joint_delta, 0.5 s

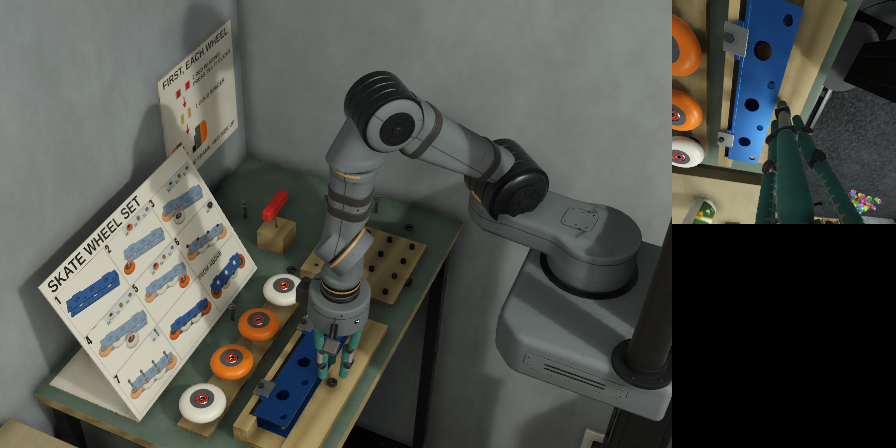R joints 5 -53 43 132 -44 5 119, 418 188 63, 6 -1 -100, -49 -87 -2, 26. Torso joints 894. Base. Camera -27 1135 1304, 32 -68 -66, -90 -43 1

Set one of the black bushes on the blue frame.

R572403564437496502539500
